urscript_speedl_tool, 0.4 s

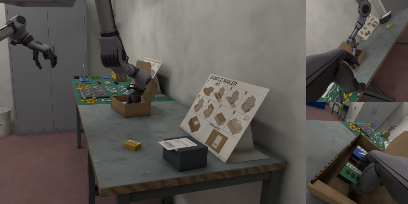R -105 395 1503, 0 100 0, -45 0 90, 43, tips 15 18 124, 23 75 126, 5 75 125, -12 42 56, -28 39 51. L -551 150 1413, 18 97 17, -98 18 3, 52, tips 15 -13 124, 24 -80 126, 5 -81 125, -11 -40 67, -27 -37 59. Base. Camera 420, 1 23 97, 100 -3 0

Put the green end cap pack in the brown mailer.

speedl(in_tool([0.000, 0.000, 0.000, 0.00, 0.00, 0.00]), a=5) # right
rq_move(132) # right
set_thumb([-0.001, -0.038, 0.005]) # right
set_index([0.000, 0.024, 0.003]) # right
set_middle([0.000, 0.021, 0.003]) # right
set_ring([0.000, -0.004, 0.000]) # right
set_little([0.000, -0.004, 0.000]) # right
speedl(in_tool([0.000, 0.000, 0.000, 0.00, 0.00, 0.00]), a=5) # left
rq_move(117) # left
set_thumb([0.000, 0.000, 0.000]) # left
set_index([0.000, 0.000, 0.000]) # left
set_middle([0.000, 0.000, 0.000]) # left
set_ring([0.000, 0.000, 0.000]) # left
set_little([0.000, 0.000, 0.000]) # left
set_base([0.000, 0.000, 0.000])
